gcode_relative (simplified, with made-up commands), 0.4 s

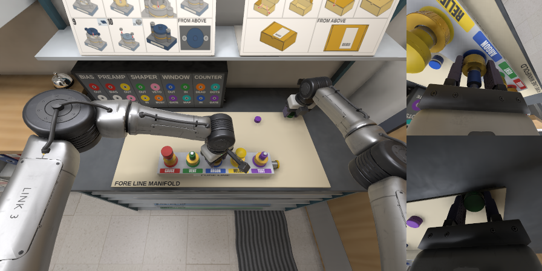R 702 -404 26, 14 0 -99, 0 -100 0, 39. L 456 -45 74, 0 0 -100, -58 81 0, 43. Base. Head 0 59. Camera 228 0 603, 52 0 -85, 0 -100 0

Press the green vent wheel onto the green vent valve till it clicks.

T1 G91 G1 X0.0 Y0.0 Z0.0 A0.0 B0.0 C0.0 S0.0
T2 G91 G1 X-0.1 Y-0.9 Z-0.1 A-0.1 B0.1 C-12.0 S33.7
